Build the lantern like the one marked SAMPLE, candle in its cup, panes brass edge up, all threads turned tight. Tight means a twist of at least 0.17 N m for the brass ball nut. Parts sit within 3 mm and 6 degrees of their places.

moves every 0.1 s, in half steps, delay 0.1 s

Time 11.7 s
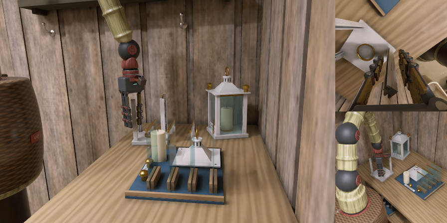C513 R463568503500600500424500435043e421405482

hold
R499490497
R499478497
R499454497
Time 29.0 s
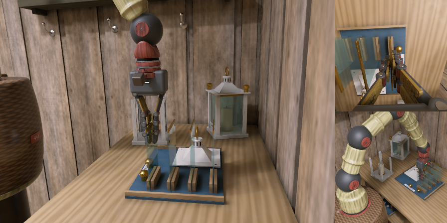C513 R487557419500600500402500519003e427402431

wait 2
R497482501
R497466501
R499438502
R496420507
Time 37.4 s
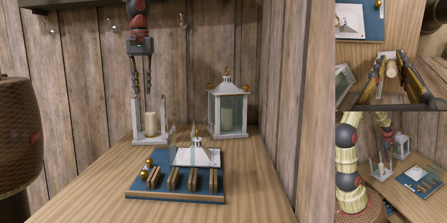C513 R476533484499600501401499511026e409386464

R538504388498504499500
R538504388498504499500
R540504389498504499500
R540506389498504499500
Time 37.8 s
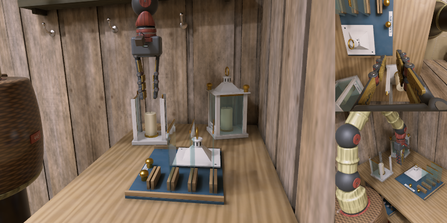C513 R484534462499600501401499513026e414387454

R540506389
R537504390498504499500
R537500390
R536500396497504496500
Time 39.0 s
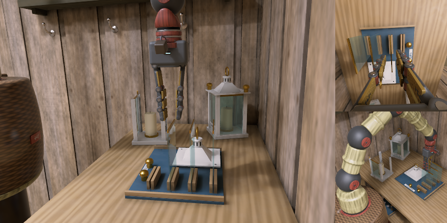C513 R501540416500600501402499519026e425398431

hold
hold
hold
hold
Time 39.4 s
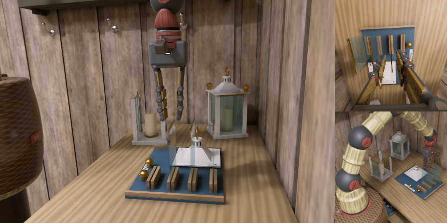C513 R501540416500600500402500519026e426398431

R496496503
R495496504
hold
hold
hold
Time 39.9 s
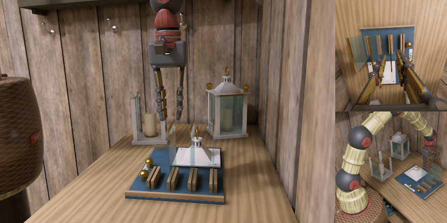C513 R500540417500600500402500519026e426398432

R498510499
R499526497498498499500
R499548497
R498560499
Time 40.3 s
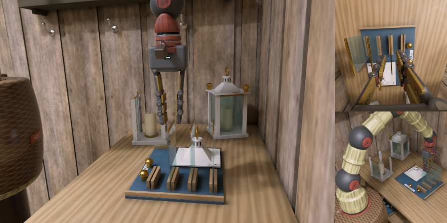C513 R501544417500600500402500518026e427399431

R497558501
R497544501501500498474
R497526501
R496518500
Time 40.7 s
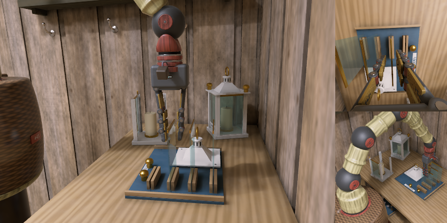C513 R501555417500600500402500518026e432406430

hold
R497502501
hold
hold
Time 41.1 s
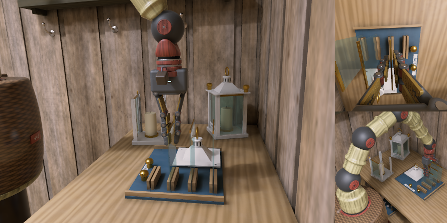C513 R501557416501600500402500518005e433408430

hold
hold
hold
R497484501
R497466501
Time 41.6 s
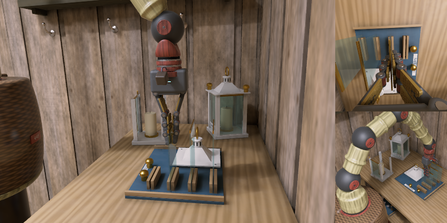C513 R501557417501600500402501518003e433408430

R499438502
R498418508
R498410529500498500500
R496412555
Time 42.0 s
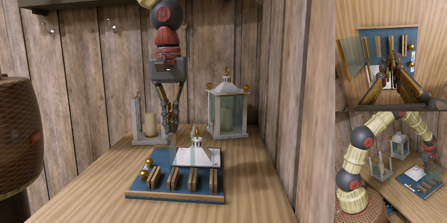C513 R501547417501600500402501518003e428401431

R496422580499496502500
R496430597
R493438602499496502500
R494440604
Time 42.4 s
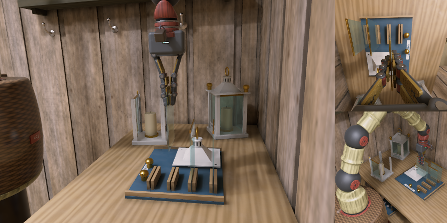C513 R500532431500600499401501516003e421392440

R495440603502496501500
R495442603
R495444603503496499500
R494448604
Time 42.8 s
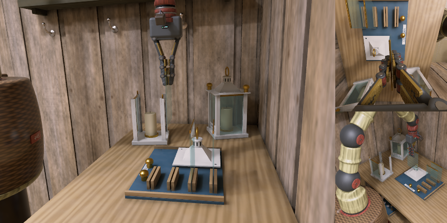C513 R499520452500600499401500514003e416386450

R493450606502496501500
R495454607502496501500
R495458610502496501500
R494462609502496501500
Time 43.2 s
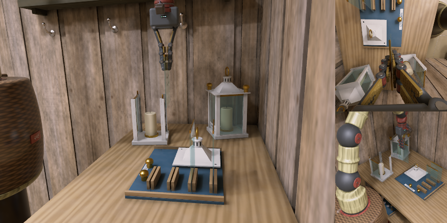C513 R499511474500600499401500511003e412383459

R491466610
R487468609501496498500
R483472603
R482478593502496501500
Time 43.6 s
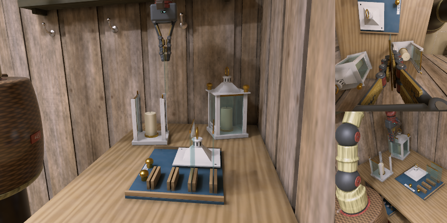C513 R497505497500600499400500509003e410383468

R485490576
R488502558502498501500
R493510533
R495512513
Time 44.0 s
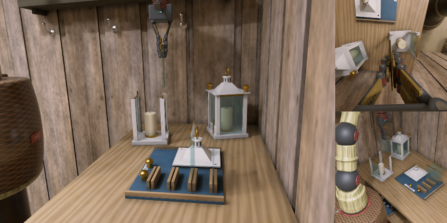C513 R494503514499600499400499507003e410384475

hold
hold
R497494498
hold
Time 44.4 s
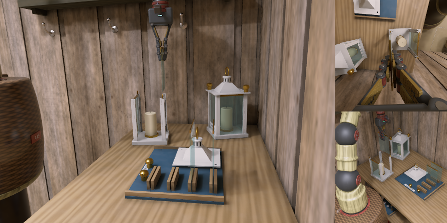C513 R494505516500600499400500507003e410385476

hold
hold
hold
R498496495
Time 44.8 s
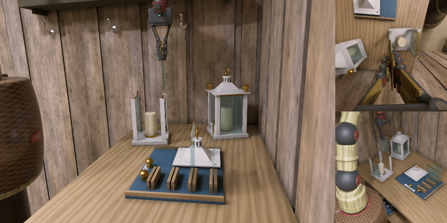C513 R494505516500600499400500507003e410385477

hold
hold
R497494496
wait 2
R494506499501500498500
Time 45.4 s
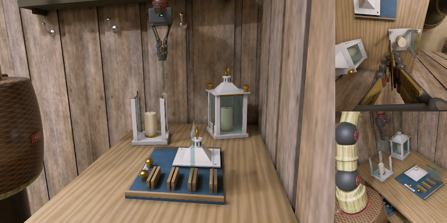C513 R494505515500600499400500507003e410385476

R494516499
R494522499
R498518499
R497518498
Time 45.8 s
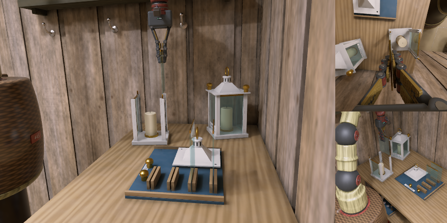C513 R494508516500600500400500507003e411386477

R497518498
R497520498
R497526498
R497546498
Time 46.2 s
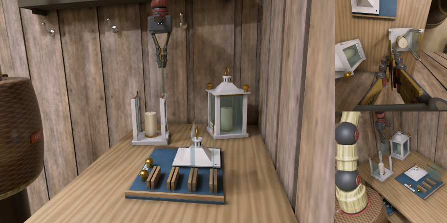C513 R494513516500600500400500507003e412388477

R497568496
R497584496
R497590496
R497590498
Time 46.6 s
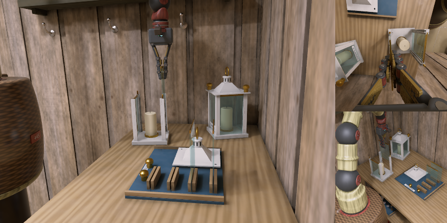C513 R494526516500600500400500507003e417394480

R495588497
R497578498
R495566497
R495550497
